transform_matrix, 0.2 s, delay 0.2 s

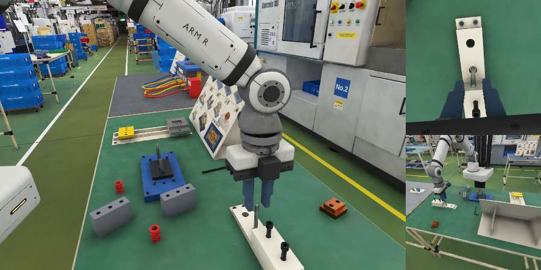R 681 81 86, 1 0 -100, 96 28 1, 24. Base. Camera 598 -315 405, -4 91 -40, 100 2 -4
matrix: -0.284 0.959 0.008 0.681 0.959 0.284 0.002 0.081 0.000 0.008 -1.000 0.086; gripper: 0.024
base: 0.000 0.000 0.000

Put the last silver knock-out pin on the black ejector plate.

matrix: -0.284 0.959 0.009 0.682 0.959 0.284 0.003 0.082 0.000 0.009 -1.000 0.071
